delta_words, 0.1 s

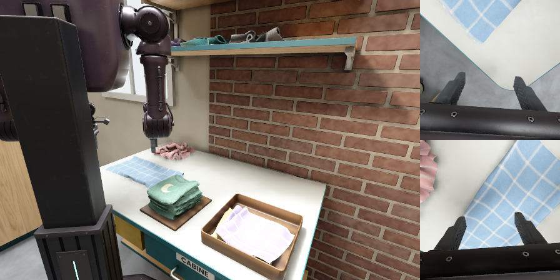R -288 403 1058, 0 100 0, 13 0 -99, 76. L -596 403 1019, 0 100 0, 13 0 -99, 76. Base. Camera 530, 0 32 95, 100 -1 0

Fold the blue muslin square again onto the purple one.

R down 2 away 1 ccw 2 L right 8 down 2 near 2 ccw 1 B500500500
